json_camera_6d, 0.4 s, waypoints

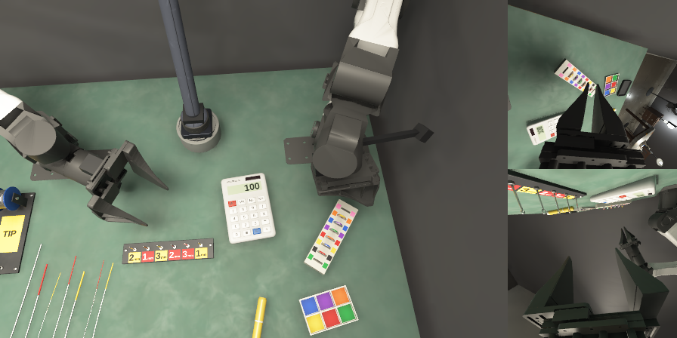R -191 67 614, 91 42 0, 39 -83 40, 75. L 207 53 586, 18 76 63, 4 63 -77, 13. Camera 701, -2 -38 -92
{"right": {"position": [-0.191, 0.067, 0.614], "rotation": [-0.167, 0.365, 0.916, 0.388, -0.830, 0.402], "gripper": 0.075}, "left": {"position": [0.207, 0.053, 0.586], "rotation": [0.984, -0.162, -0.081, 0.040, 0.632, -0.774], "gripper": 0.013}}

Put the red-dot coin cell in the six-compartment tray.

{"right": {"position": [-0.191, 0.067, 0.614], "rotation": [-0.167, 0.365, 0.916, 0.388, -0.830, 0.402], "gripper": 0.075}, "left": {"position": [0.194, 0.071, 0.595], "rotation": [0.872, -0.444, 0.206, 0.424, 0.477, -0.770], "gripper": 0.013}}
